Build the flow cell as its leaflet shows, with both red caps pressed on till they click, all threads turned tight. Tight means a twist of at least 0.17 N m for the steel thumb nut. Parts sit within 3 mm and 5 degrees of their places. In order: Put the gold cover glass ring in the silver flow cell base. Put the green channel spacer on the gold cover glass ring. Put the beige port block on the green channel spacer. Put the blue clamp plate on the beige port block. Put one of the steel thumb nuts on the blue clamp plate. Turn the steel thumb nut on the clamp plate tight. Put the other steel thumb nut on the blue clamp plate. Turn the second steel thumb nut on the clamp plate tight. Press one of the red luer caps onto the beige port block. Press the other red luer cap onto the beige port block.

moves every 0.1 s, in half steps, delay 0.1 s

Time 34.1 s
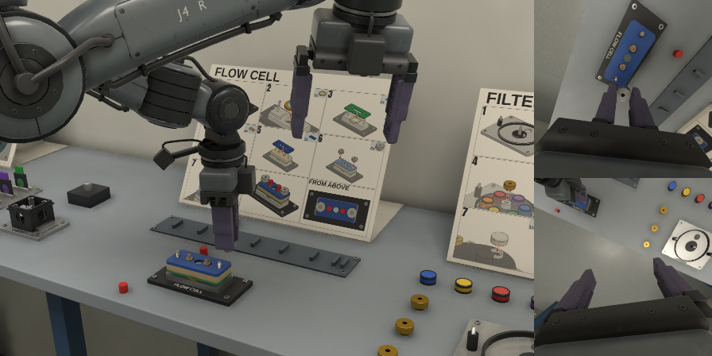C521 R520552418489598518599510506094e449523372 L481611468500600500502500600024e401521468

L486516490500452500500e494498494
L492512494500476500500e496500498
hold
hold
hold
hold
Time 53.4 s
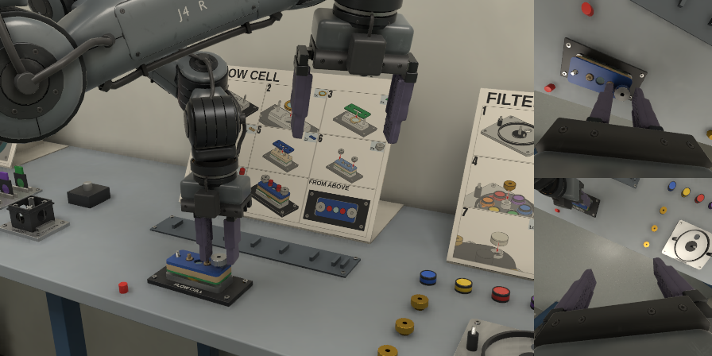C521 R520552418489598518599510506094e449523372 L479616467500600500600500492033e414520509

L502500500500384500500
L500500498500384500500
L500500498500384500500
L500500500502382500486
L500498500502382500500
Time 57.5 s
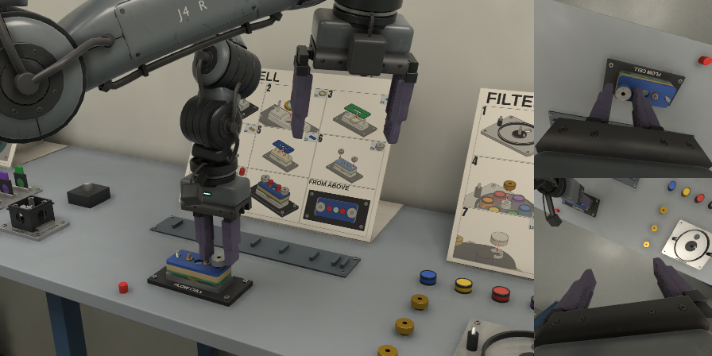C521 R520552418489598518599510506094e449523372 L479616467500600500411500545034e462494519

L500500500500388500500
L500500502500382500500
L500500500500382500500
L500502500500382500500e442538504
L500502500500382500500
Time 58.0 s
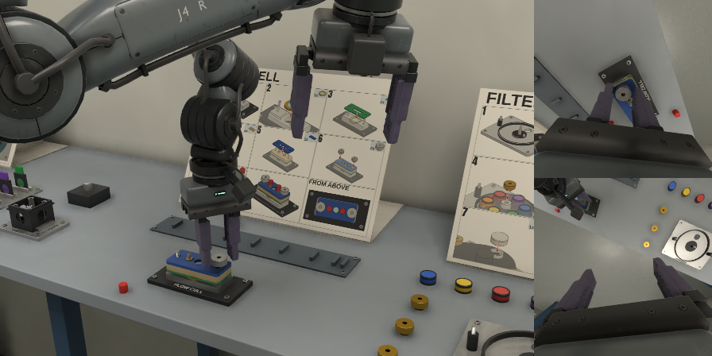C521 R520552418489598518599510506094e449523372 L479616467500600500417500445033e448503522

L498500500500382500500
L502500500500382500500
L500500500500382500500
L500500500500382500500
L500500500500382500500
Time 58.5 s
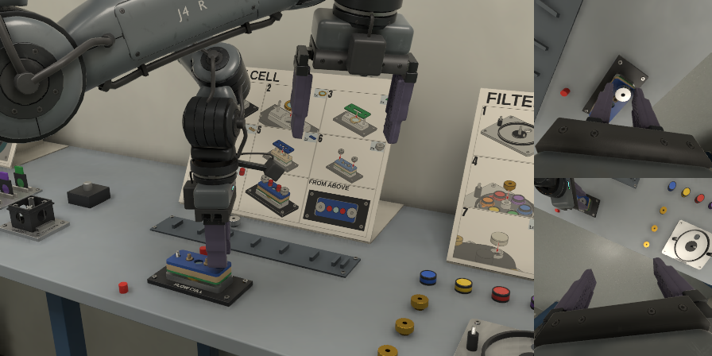C521 R520552418489598518599510506094e449523372 L479616467500600500514500401033e434512520

L500500498502384500500
L500500498502384500500e438528468
L500500500500382500500
L500500500500382500500
L502500500502384498500
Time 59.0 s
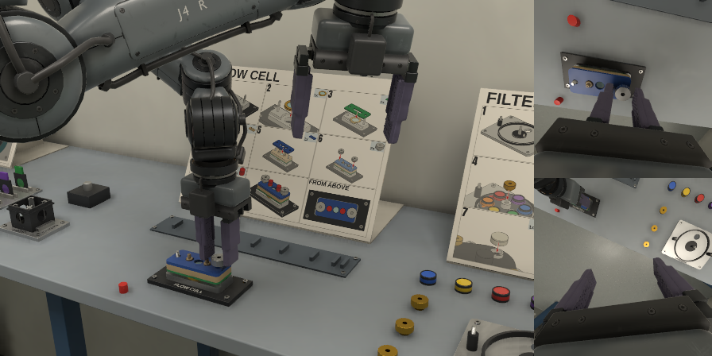C521 R520552418489598518599510506094e449523372 L479616467499600500595501470033e417519511

L500500498502384498500
L500500500500382500500
L502500500500382500500
L502500500500384498500
L500498500500384498467
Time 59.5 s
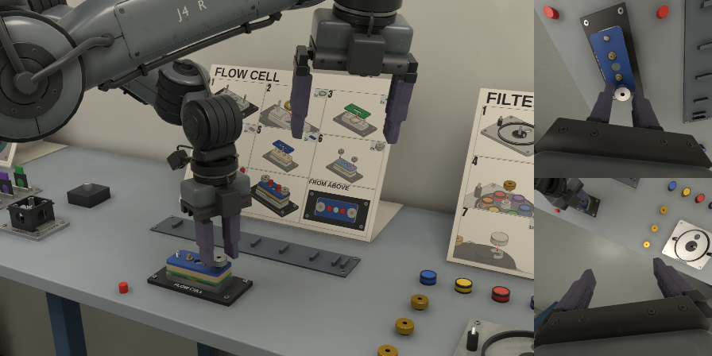C521 R520552418489598518599510506094e449523372 L479616467499600500569501573033e404522498

L500498500502384500500
L500500498502386500500
L500500500500420500500
L500500500500464500500
L500500500500526500500
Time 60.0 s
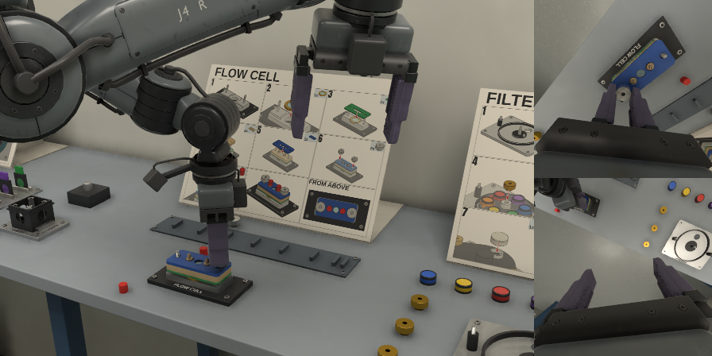C521 R520552418489598518599510506094e449523372 L479616467500600500483500599024e399523488

L500500500500580498500
L500500500500606498500
L500500500500614500500
L500500500502614500500
L500500500502614500500
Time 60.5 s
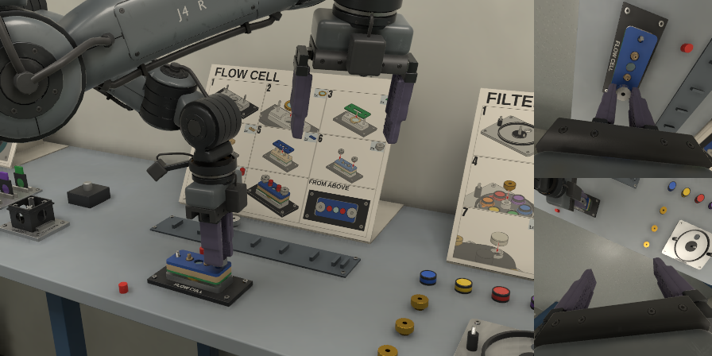C521 R520552418489598518599510506094e449523372 L479616467500600500558500581023e405522499

L502500500500614500500
L502500500500614500500
L502500500500614500500
L502500500500614500500
L502500500500614498500
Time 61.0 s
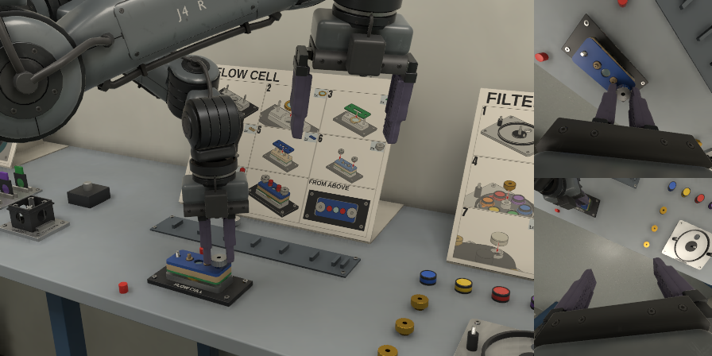C521 R520552418489598518599510506094e449523372 L479616467500600500599500489023e418519512

L500500500500614498500
L500500500500614500500
L500500500500614500500e552476524
L500500500500614500500
L500500500500612500500
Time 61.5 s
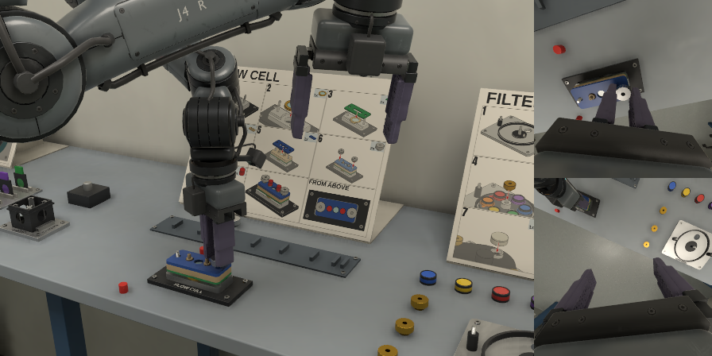C521 R520552418489598518599510506094e449523372 L479616467500600500538500408023e433512520

L500500500500610500500
L500500500500610500500
L500500500500612500500
L500500500500612500500
L500500500500612500500
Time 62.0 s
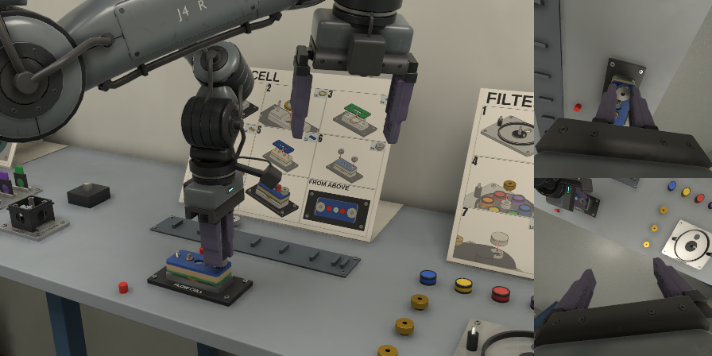C521 R520552418489598518599510506094e449523372 L479616467500600500438500421023e448504522

L500500500500610500500
L500500500500610500500
L500500500500610500500e542472490
L500500500500596500500
L500500500500576500500
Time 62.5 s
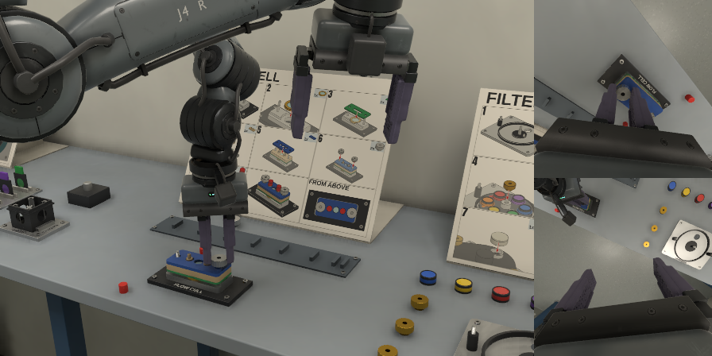C521 R520552418489598518599510506094e449523372 L479616467500600500401500513023e460496520

L500500500500554500500
L500500500500536500500
L500500500500520500500
hold
hold
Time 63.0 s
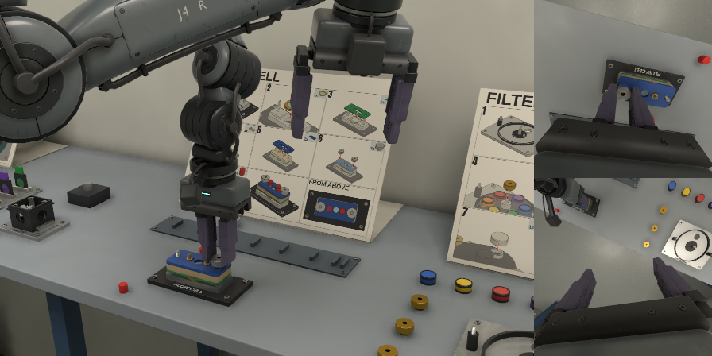C521 R520552418489598518599510506094e449523372 L479616467500600500412500548023e463493519

L500500500500514500500
L500500500500524500500
L500500500500520500500
hold
hold
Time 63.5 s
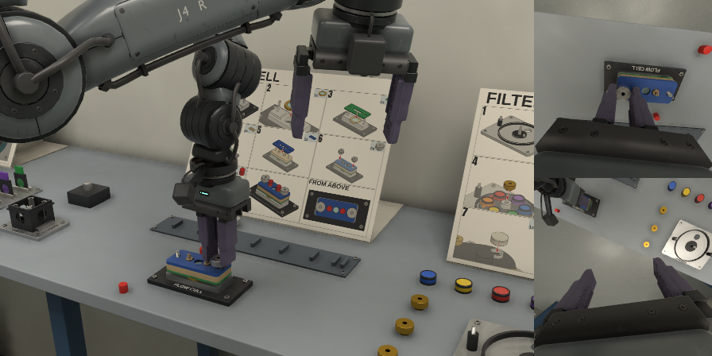C521 R520552418489598518599510506094e449523372 L479616467500600500419500559023e465492518

L500500500500500500510
hold
hold
hold
hold
hold
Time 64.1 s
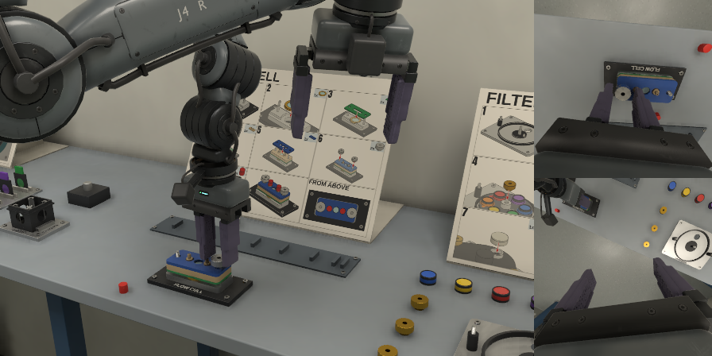C521 R520552418489598518599510506094e449523372 L479616467500600500419500559033e465492518

L500498502500496500500
L502482518500482500500
L502470538500460500500
L504482564502434500500
L502500580500414500508
L502510590500404500500
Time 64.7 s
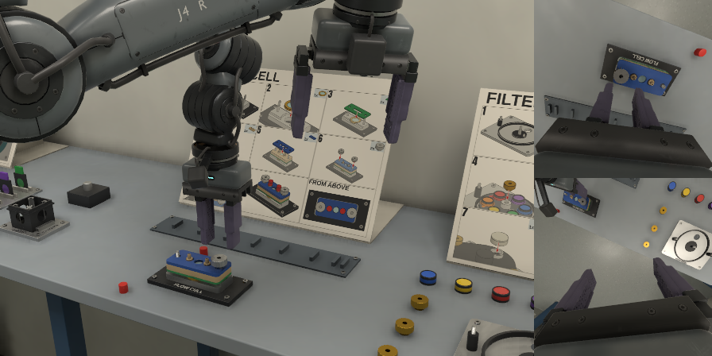C521 R520552418489598518599510506094e449523372 L480612477500600500403500524033e458490530

L504510594500402500500
L506510590500402500500
L506510590500404500500
L504510590500404500500
L504508590502404500500
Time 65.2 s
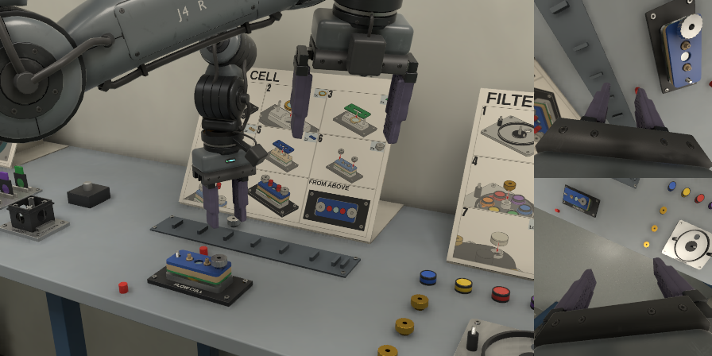C521 R520552418489598518599510506094e449523372 L481615502500600500423500437041e443492542

L504510590502404500500
L504510584500410500500
L502514568500434498500
L504516546500464498500
L502512522500484500500
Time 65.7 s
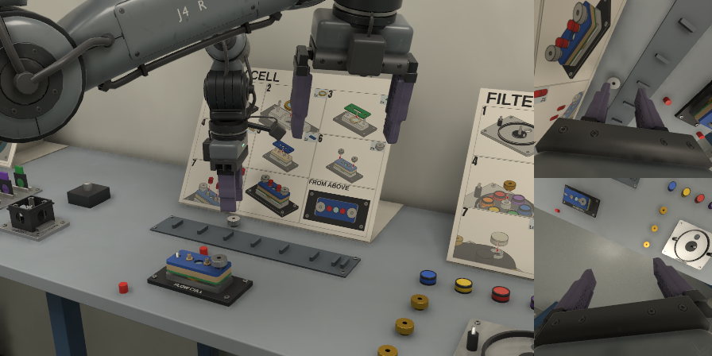C521 R520552418489598518599510506094e449523372 L482618524500600500488500401041e435493545

hold
hold
hold
L500520500
L500540500500502500478
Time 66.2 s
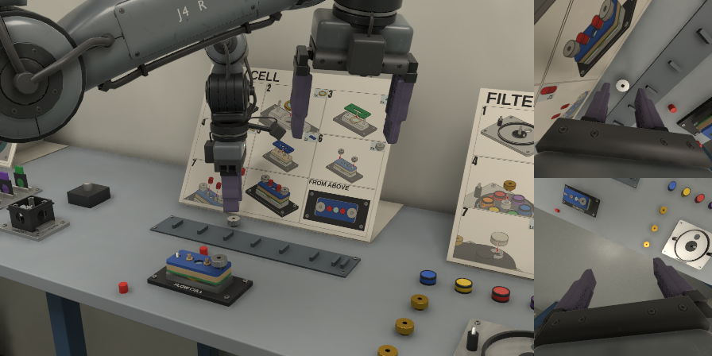C521 R520552418489598518599510506094e449523372 L482619526500600500492500400041e436494544

L498540498
L500528500
L502514502
hold
hold
